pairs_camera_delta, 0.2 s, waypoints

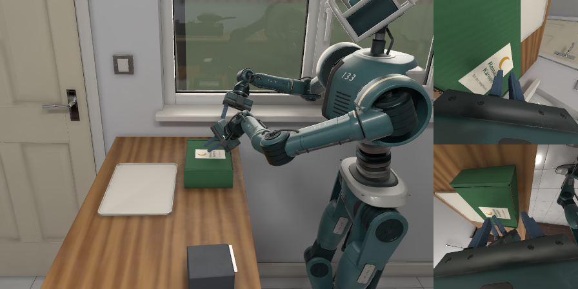R 57 -79 1627, -29 94 -15, 93 32 17, 65. L -29 9 1552, -64 43 64, -56 -83 0, 13. Base. Camera 765, 1 -91 -42

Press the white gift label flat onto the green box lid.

R: position x=+0 y=+0 z=+0 | L: position x=-16 y=+4 z=+2
